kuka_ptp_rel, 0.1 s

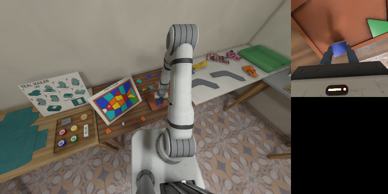R joints 3 42 128 0 12 1, 444 -18 58, -4 0 -100, -7 -100 0, 38. Torso joints 601. Base. Camera -5 145 820, 56 -4 -83, -8 -100 0

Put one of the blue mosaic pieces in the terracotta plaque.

GRIP(34.0)
